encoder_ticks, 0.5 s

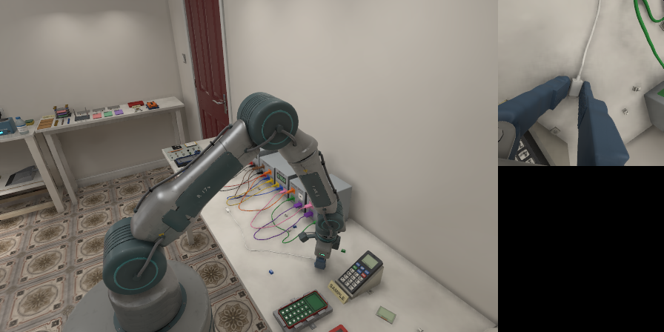R joints 6 47 107 37 23 10, 590 -4 13, 15 22 -96, 75 61 25, 20. Torso joints 223. Base. Camera 45 -533 776, 41 78 -47, 87 -49 -5
2121,2587,3264,2473,2307,2160,20,223,0,0,2048

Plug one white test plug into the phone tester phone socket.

2114,2578,3281,2487,2300,2152,22,223,0,0,2048
